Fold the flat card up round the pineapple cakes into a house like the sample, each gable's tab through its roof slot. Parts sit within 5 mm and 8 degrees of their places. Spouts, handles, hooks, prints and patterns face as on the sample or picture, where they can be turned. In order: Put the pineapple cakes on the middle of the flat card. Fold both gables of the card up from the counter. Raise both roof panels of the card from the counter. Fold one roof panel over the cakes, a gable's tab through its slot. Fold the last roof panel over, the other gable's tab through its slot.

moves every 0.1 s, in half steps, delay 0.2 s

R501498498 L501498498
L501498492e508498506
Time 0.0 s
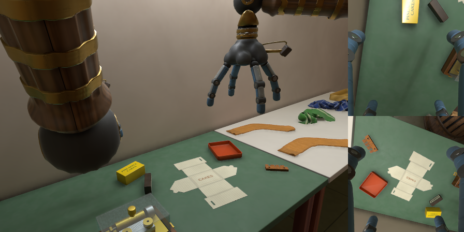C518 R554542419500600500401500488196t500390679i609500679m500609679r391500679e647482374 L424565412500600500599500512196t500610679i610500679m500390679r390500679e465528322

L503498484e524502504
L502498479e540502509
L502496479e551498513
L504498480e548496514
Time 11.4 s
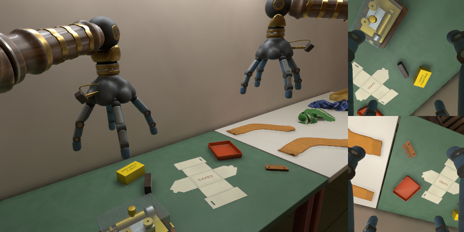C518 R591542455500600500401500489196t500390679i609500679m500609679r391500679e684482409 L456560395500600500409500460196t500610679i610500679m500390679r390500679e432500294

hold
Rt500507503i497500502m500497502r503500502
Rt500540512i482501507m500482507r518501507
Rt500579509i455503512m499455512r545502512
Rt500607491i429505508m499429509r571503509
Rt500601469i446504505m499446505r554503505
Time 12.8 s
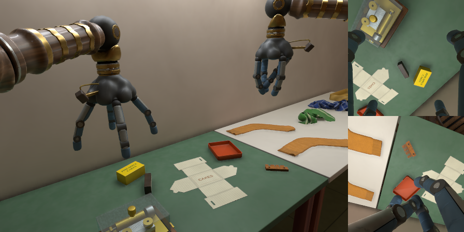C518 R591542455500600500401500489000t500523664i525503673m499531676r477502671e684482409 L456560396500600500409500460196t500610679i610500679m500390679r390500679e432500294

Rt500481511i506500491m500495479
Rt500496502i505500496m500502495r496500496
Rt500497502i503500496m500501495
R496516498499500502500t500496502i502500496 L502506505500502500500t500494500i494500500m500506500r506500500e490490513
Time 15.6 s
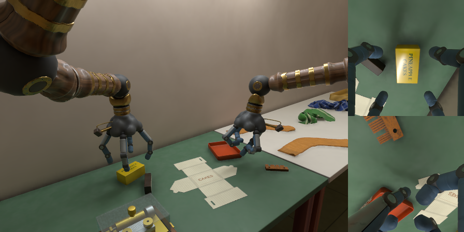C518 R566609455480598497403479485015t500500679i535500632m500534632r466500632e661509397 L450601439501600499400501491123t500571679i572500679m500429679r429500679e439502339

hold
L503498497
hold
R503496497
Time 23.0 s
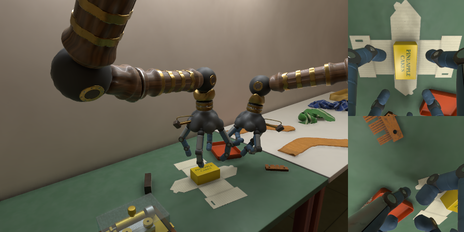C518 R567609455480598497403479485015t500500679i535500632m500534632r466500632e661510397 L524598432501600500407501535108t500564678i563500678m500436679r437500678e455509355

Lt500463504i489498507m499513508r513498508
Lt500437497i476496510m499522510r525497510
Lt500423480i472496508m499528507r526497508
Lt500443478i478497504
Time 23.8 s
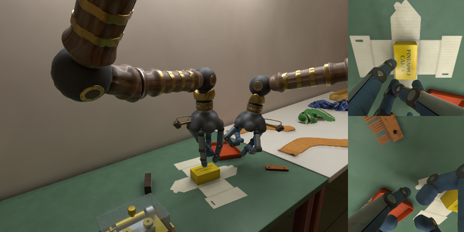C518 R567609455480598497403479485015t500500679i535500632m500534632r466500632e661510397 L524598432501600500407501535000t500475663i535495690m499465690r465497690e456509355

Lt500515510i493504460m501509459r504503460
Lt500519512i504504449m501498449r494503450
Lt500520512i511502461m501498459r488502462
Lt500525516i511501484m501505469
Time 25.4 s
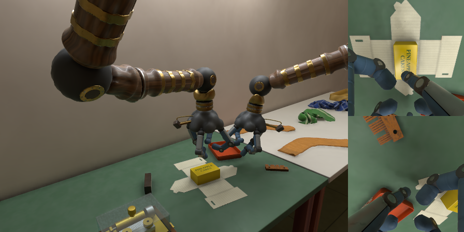C518 R567609455480598497403480485015t500500679i535500632m500534632r466500632e663497408 L524598432501600500407501535015t500500679i534500632m500465633r466500632e455509355

hold
R503498499
hold
R499498497 L499498497500498500500
R481500488 L480506487499494497500
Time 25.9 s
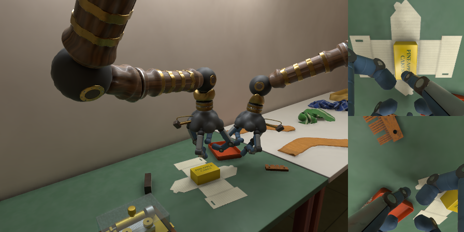C518 R567609455480598497403479485015t500500679i535500632m500534632r466500632e663494410 L524598432501600500407501535015t500500679i534500632m500465633r466500632e456509355

R460502476 L454514471499490493500
R460518476 L432520460497486488500
R478538486e460516496 L420524454495484487500
R492534492e473512497 L414526452497482488500
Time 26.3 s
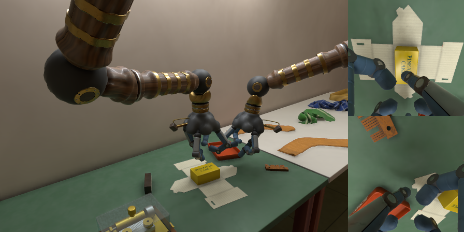C518 R563610453480598496403479485015t500500679i535500632m500534632r466500632e660495410 L519599430503600499405503531015t500500679i534500632m500465633r466500632e453510349

L416526453497482486500
R504500500 L420528453497484486500
R504498500 L426528455497484488500
L446536468497488492500
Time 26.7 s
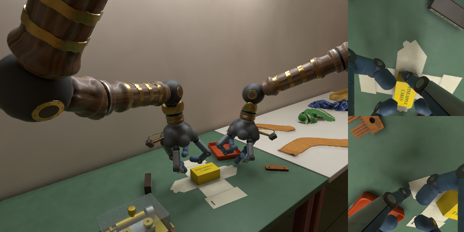C518 R559616451480598496403480485015t500500679i535500632m500534632r466500632e655498409 L501605419514599498403514519015t500500679i534500632m500465633r466500632e445511330

L472546484498494495500
L493536495
L501512498
hold
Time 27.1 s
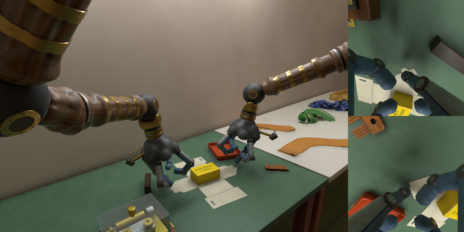C518 R560616451480598497403479485015t500500679i535500632m500534632r466500632e655498409 L490614413522598498403522510015t500500679i534500632m500465633r466500632e443512320

hold
hold
R503502499 L503502499
R503506499 L503508499
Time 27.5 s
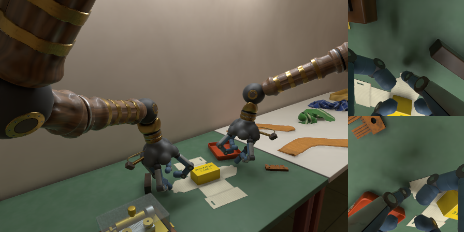C518 R560616451480598497403479485015t500500679i535500632m500534632r466500632e655498409 L490616413522598498403522510015t500500679i534500632m500465633r466500632e444513320

R503508499 L503508499
R501508498 L501506498
R501508498 L501506498
R501508498 L501508498
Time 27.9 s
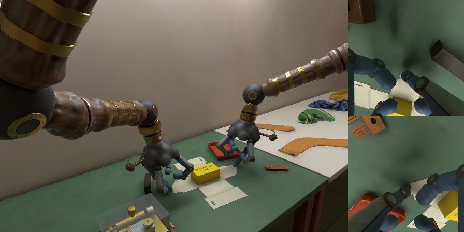C518 R560617451480598497403480484015t500500679i535500632m500534632r466500632e654498409 L490617413522598498403522510015t500500679i534500632m500465633r466500632e444513320

R503506499 L501508498
R503506497 L503506499
R502508496 L503508497
R501498498t500498501 L503498499t500502501
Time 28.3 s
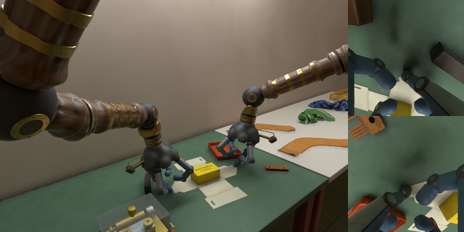C518 R560619451480598497403479485014t500501678i535500632m500534632r466500632e653499408 L489619413521598498403522510014t500499678i534500632m500465633r466500632e445514321

hold
Rt500497502 Lt500503502
Lt500503501
hold
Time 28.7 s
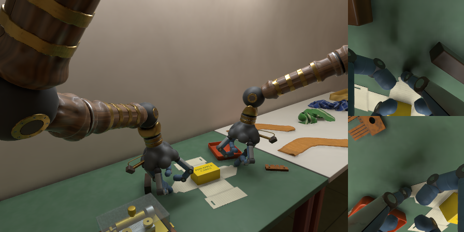C518 R560619451480598497403479485014t500501678i535500632m500534632r466500632e653499408 L489619413521598498403522510014t500499678i534500632m500465633r466500632e445514321

Rt500497501
L503498499t500503501
R502498496 L504498500
R497498497 L506498501t500502501
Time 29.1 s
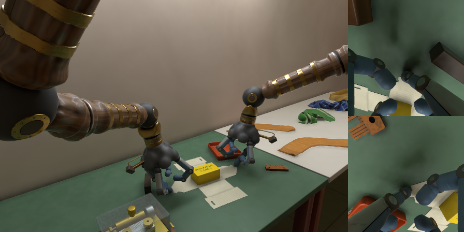C518 R560619451480598497403479485014t500501678i535500632m500534632r466500632e653499408 L489619413522598498403522510015t500500678i534500632m500465633r466500632e445514321

R495500496 L508498501t500501501
R493502495t500498501 L510502502
R492502492 L513502501
R491502492 L514500502
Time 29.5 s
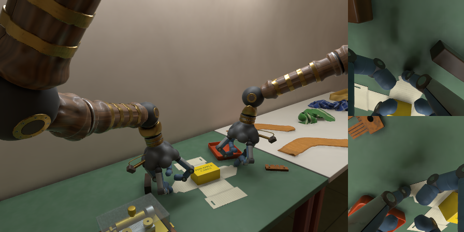C518 R559619451480598497403479485015t500499679i535500632m500534632r466500632e653499408 L490619413521598498403522510016t500501679i534500632m500465633r466500632e445514321

R492502492 L512500503
R493500495 L508500501
R495496496 L507496499
R496492494t500499501 L509490499t500501501
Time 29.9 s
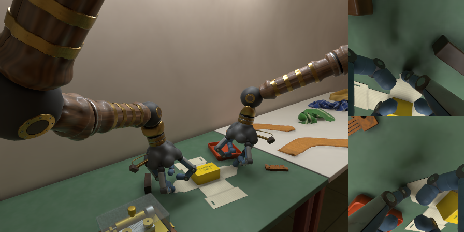C518 R557619450480598497403480485015t500500679i535500632m500534632r466500632e652500408 L492619414521598498403521510015t500500678i534500632m500465633r466500632e446514322

R498488495t500501500 L506486501
R499484497t500503499 L504484500
R499480497t500505498 L504482500t500497499
R498478495 L506478501
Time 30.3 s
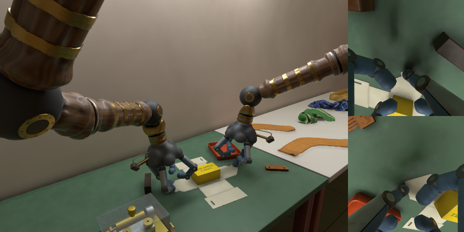C518 R556617450480598497403480485019t500495681i535500632m500534632r466500632e652499408 L493617414521598498403521510019t500503681i534500632m500465633r466500632e446514322

R496476494499500502500t500502499 L508476501501500498500t500498499
R494474493498500506500t500503498 L508474501502500496500t500496498
R492474494497500507500t500504498 L510472502502500494500
R490474493497500507500t500505497e507492505 L514472502503500493500t500497498
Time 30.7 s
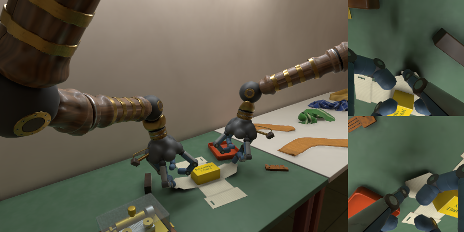C518 R556613450480598497403479485019t500496681i535500632m500534632r466500632e654498409 L494613415522598498403522510019t500504681i534500632m500465633r466500632e445513322

R487472490497500507500t500506496 L518472503504500491500
R483472488496500509500 L521472507504502491500
R480474487495498511500t500509494 L523474508504502491500t500493496
R478478486494498508500t500508496 L526476509505500489500t500492496
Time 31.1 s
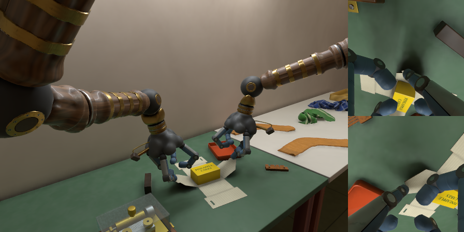C518 R554607449475597495404475485020t500495681i535500632m500534632r466500632e657496410 L495607415526597500404526510020t500505681i534500632m500465633r466500632e443512320

R476484485494500508500t500507496 L528482510505500489500t500493496
R481482489496500509500t500501500 L521482507504500491500t500499500
R501474498t500498502 L503476497t500503501
R519470502499502502500t500497502 L488470493
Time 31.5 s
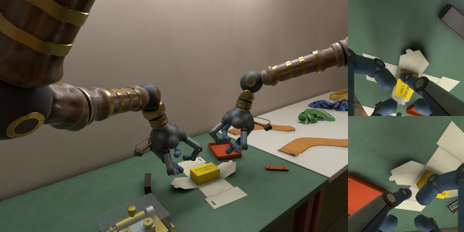C518 R549602446470595492406469486012t500503677i535500632m500534632r466500632e658496409 L500602418532595503406532511012t500497677i534500632m500465633r466500632e444513319

R514484478501512498500e521496496 L493486521499504502500t500502501
R500506444502522496500t500499501e515514485 L507506560498508504500
R491520424502528496500e509528474 L516520585499512508500e546516600
R489520424501532494500 L516522594499514508500e574532597
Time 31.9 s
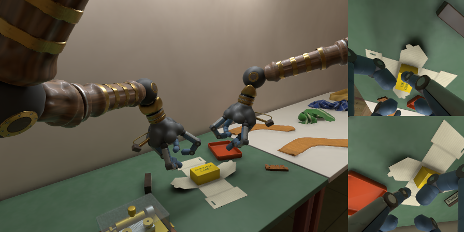C518 R550597445468594493406467490014t500501678i535500632m500534632r466500632e662496409 L499598419534594503406533513015t500500678i534500632m500465633r466500632e442511320

R488518423501532494500 L518522590499512508500e580532593
R489516425502530496500t500499500 L516520583499510508500e564510595
R490516426502528496500t500498500 L517520581501512509500
R491516424501528494500t500499500 L516520583502512510500
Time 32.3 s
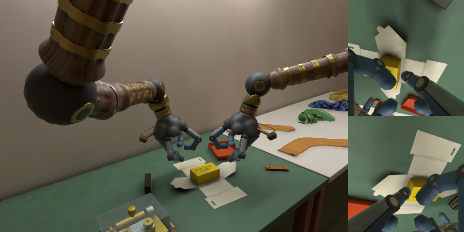C518 R547603427471596501405471514014t500500679i535500632m500534632r466500632e665505400 L502603441529596497407529522015t500500679i534500632m500465633r466500632e458516346

R490516426499530493500 L516518585502512510500
R489516430500530496500t500501500 L514518583501510507500
R490516432500528496500 L513518580501510507500
R490518428500528496500e476536459 L512528562501508507500
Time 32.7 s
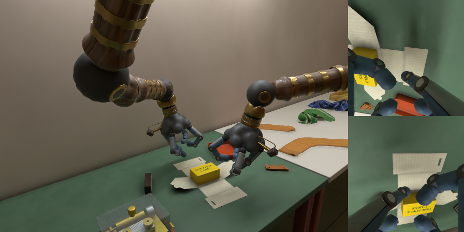C518 R546606413475597507409475532016t500499679i535500632m500534632r466500632e663513393 L505608457524597493408525529015t500500679i534500632m500465633r466500632e464510364

R488520421498530495500 L508542536
R491530435498524495500 L503536514
R494544463500514496500 L499514502506500502500
R498538484501506498500 L498500499
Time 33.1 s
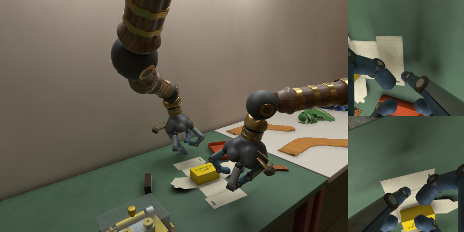C518 R543610398481598511418478552015t500500679i535500632m500534632r466500632e659522383 L507615470521597491409523534015t500500679i534500632m500465633r466500632e479503382

R501518494
R503502499
hold
L502498496
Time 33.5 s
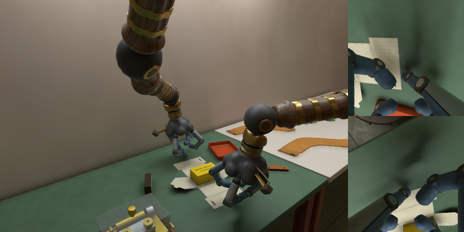C518 R542617393483598512421479558015t500500679i535500632m500534632r466500632e656525378 L507617471520598493409521535015t500500679i534500632m500465633r466500632e480504382

R503502499 L501502494
R504510502500498500500 L497508492500498500500
R502510505 L499508491
R499506506500498500500 L502504490
